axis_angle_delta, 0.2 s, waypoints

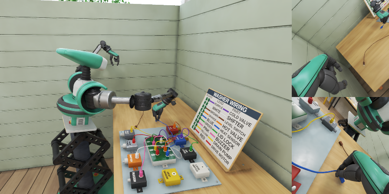R 488 -258 47, 4 9 -99, -92 39 -1, 0, tips 16 42 126, 16 53 126, 7 45 63, -10 43 56, -22 41 51. L 423 386 380, 0 -1 -100, -85 52 0, 16, tips 15 -25 124, 16 -68 125, 7 -43 74, -10 -40 65, -21 -39 60. Base. Camera -155 -1183 594, 48 82 -32, 86 -51 0

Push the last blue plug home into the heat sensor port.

right position: -0.3 -1.0 -1.4; rotation: -0.85 0.42 0.31 3.6; thumb: 0.0 1.8 -0.6; index: 0.2 -1.4 -0.5; middle: 0.0 0.0 0.0; ring: 0.0 0.0 0.0; little: 0.1 -0.1 0.1
left position: 0.1 0.0 0.1; rotation: 0.05 0.13 -0.99 0.5; gripper: 1.5; thumb: 0.0 -0.1 0.0; index: 0.0 0.0 0.0; middle: 0.0 0.0 0.0; ring: 0.0 0.1 -0.1; little: 0.0 0.0 0.0
base: 0.0 0.0 0.0
